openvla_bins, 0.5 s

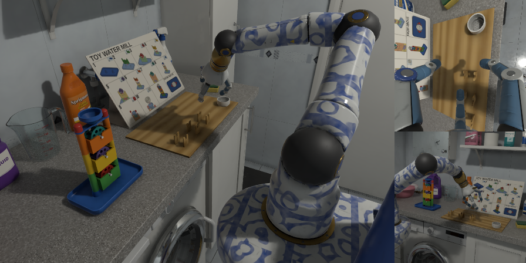R 43 -153 1026, -17 41 90, 44 85 -30, 83, tips 0 -49 147, 43 25 147, -42 25 146. Base. Camera 559, -2 -84 -54

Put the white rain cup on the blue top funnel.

179 116 194 149 155 172 150 128 128 128 128 128 128 128 128 128 128 128 128
